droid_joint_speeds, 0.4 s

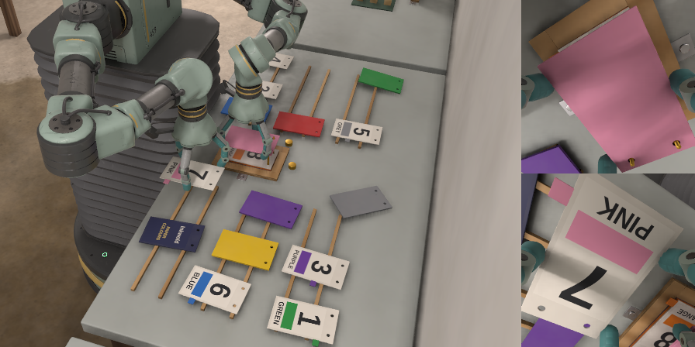R joints 89 69 -92 142 -128 107 129, 313 -291 92, 1 0 -100, -1 100 0, 95, tips 0 -62 146, 45 27 147, -45 27 147. L joints 76 -9 -82 91 -147 124 145, 385 -148 67, 0 0 -100, -1 100 0, 98, tips 0 61 146, 47 -28 147, -48 -29 147. Torso joints 270. Base. Camera 717 -1149 968, -21 69 -69, 95 30 2

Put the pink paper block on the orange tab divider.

[0.00, 0.00, 0.00, 0.00, 0.00, 0.00, 0.00, 0.35, 0.000, 0.000, 0.000, 0.000, 0.000, 0.000, 0.000, 0.000, 0.000, -0.13, 0.01, -0.07, -0.04, -0.07, -0.11, 0.01, 0.33, 0.000, 0.000, 0.000, 0.000, 0.000, 0.000, 0.000, 0.000, 0.000, 0.000, 0.000, 0.000, 0.000]
